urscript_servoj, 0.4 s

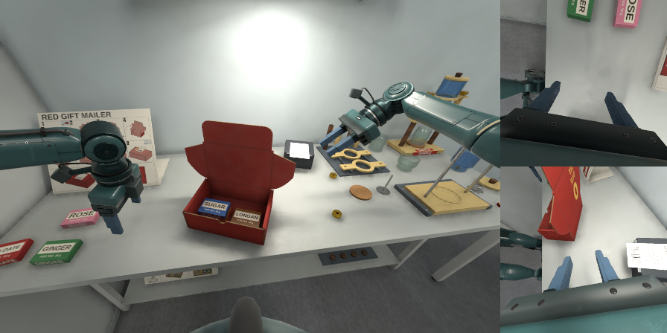R joints 93 42 -92 51 139 -87 -85, 584 -241 192, -4 74 -67, 100 5 0, 44. L joints 115 57 -120 114 91 -86 144, 419 302 104, 1 19 -98, 100 2 2, 84. Torso joints 290. Base. Camera 116 -1 473, 80 -1 -60, -2 -100 0
servoj([1.6301, 0.7343, -1.5984, 0.8868, 2.4331, -1.5230, -1.4778]) # right
rq_move(154) # right
servoj([2.0006, 0.9984, -2.0875, 1.9844, 1.5925, -1.4924, 2.5167]) # left
rq_move(61) # left
set_torso([0.290])
set_base([0.000, 0.000, 0.0000])

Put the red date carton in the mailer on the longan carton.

servoj([2.0191, 1.2787, -2.1083, 1.9296, 1.4865, -1.5553, 2.2994]) # left
set_base([0.000, 0.000, -0.0001])
